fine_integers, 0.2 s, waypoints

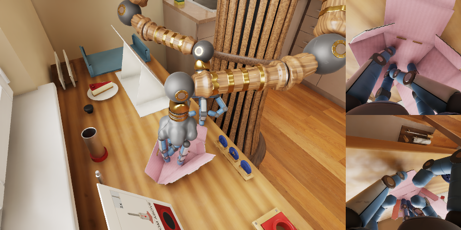R 470 -45 17, 44 19 -87, 81 34 48, 16, tips 0 -1 179, 35 0 132, 0 35 132, -34 0 133. L 662 -70 30, 4 -3 -100, -79 60 -5, 0, tips 0 -28 160, 32 -5 189, -1 -37 190, -30 -3 190. Base. Camera 1064 134 646, -64 -34 -69, -44 90 -4
47031,-4487,1731,15490,23372,6094,1587,0,-82,17905,3466,28,13199,4,3465,13231,-3405,34,13254,66173,-6956,3018,-13846,27944,-773,0,0,-2833,15994,3239,-511,18946,-70,-3667,19024,-3038,-327,18986,0,0,0

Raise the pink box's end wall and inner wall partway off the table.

47256,-4560,2555,15494,23337,6068,1661,0,-178,17939,3476,32,13190,8,3475,13222,-3413,36,13245,66193,-6895,2333,-13861,27918,-703,0,0,-2946,15878,3243,-689,18877,-70,-3446,18983,-2638,-527,18786,8,-7,-3
